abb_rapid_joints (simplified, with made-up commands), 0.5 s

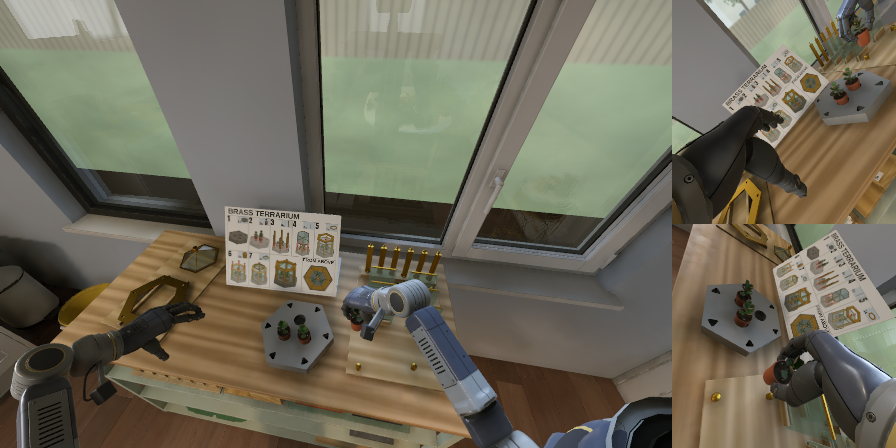R joints 50 19 -67 95 32 -68 -24, 468 -99 135, -1 -1 -100, 74 67 -1, 31, tips 15 22 124, 23 69 125, 6 69 125, -10 43 56, -22 41 51. L joints 86 23 -51 83 72 -81 -75, 446 354 174, 26 -22 -94, -72 60 -34, 96, tips 15 12 123, 21 -106 124, 4 -106 125, -13 -107 122, -28 -104 102. Torso joints 732. Base. Camera 117 -7 802, 75 -7 -65, -9 -100 0
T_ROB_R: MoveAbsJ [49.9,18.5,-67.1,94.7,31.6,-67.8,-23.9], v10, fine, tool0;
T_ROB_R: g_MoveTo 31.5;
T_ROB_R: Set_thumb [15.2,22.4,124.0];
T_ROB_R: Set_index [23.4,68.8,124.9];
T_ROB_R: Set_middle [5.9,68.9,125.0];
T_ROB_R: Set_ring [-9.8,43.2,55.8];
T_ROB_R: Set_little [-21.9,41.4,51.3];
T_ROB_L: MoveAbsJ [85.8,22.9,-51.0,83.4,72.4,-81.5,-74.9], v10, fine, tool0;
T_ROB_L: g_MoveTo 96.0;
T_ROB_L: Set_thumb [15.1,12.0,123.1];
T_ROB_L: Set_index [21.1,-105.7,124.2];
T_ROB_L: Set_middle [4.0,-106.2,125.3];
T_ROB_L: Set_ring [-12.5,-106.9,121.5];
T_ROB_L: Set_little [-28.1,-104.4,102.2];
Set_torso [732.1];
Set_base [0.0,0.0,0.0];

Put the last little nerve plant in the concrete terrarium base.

T_ROB_R: MoveAbsJ [18.9,36.0,-61.9,76.0,39.1,-58.1,-12.9], v300, fine, tool0;
T_ROB_R: g_MoveTo 17.0;
T_ROB_R: Set_thumb [16.4,37.6,120.5];
T_ROB_R: Set_index [22.4,60.3,123.0];
T_ROB_R: Set_middle [5.5,61.3,122.1];
T_ROB_R: Set_ring [-9.9,42.5,55.8];
T_ROB_R: Set_little [-21.4,40.9,51.7];
T_ROB_L: MoveAbsJ [85.9,22.9,-51.0,83.5,72.4,-81.6,-74.9], v10, fine, tool0;
Set_base [0.1,0.0,0.0];
